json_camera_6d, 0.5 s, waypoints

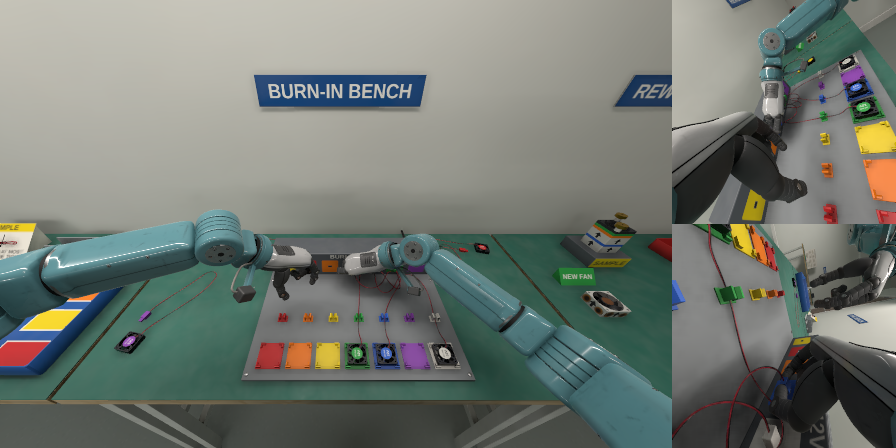R 45 135 641, -17 35 92, -98 -2 -18, 1, tips 18 34 106, 19 56 107, 7 45 63. L -83 143 508, 3 79 62, -82 37 -44, 34, tips 15 -13 125, 15 -80 125, 6 -44 74. Base. Head 0 37. Camera 517, 0 -80 -60
{"right": {"position": [0.045, 0.135, 0.641], "rotation": [0.046, 0.938, -0.344, -0.984, -0.016, -0.177], "gripper": 0.001, "thumb": [0.018, 0.034, 0.106], "index": [0.019, 0.056, 0.107], "middle": [0.007, 0.045, 0.063]}, "left": {"position": [-0.083, 0.143, 0.508], "rotation": [0.573, 0.492, -0.655, -0.819, 0.372, -0.436], "gripper": 0.034, "thumb": [0.015, -0.013, 0.125], "index": [0.015, -0.080, 0.125], "middle": [0.006, -0.044, 0.074]}, "base": [0.000, 0.000, 0.000], "head": [0.002, 0.643]}

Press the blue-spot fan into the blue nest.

{"right": {"position": [0.043, 0.131, 0.643], "rotation": [0.085, 0.936, -0.342, -0.975, 0.008, -0.220], "gripper": 0.000, "thumb": [0.021, 0.055, 0.093], "index": [0.023, 0.037, 0.094], "middle": [0.007, 0.045, 0.064]}, "left": {"position": [-0.083, 0.143, 0.508], "rotation": [0.573, 0.492, -0.655, -0.819, 0.372, -0.437], "gripper": 0.034, "thumb": [0.015, -0.013, 0.125], "index": [0.015, -0.080, 0.125], "middle": [0.006, -0.043, 0.074]}, "base": [0.000, 0.000, 0.000], "head": [0.002, 0.643]}
